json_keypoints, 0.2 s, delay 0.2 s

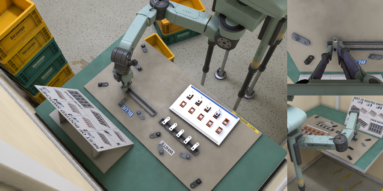R 699 -250 45, 7 -1 -100, 5 100 0, 14. Base. Camera 1084 375 1376, -27 -35 -90, -68 73 -8
{"arm": {"points": [691.2, -249.1, 165.1, 698.2, -266.6, 45.5, 700.0, -233.0, 45.4]}, "base": [0.0, 0.0, 0.000]}

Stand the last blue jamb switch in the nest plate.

{"arm": {"points": [683.9, -238.4, 206.5, 691.0, -252.9, 86.8, 692.5, -225.2, 86.7]}, "base": [0.0, -0.1, 0.000]}
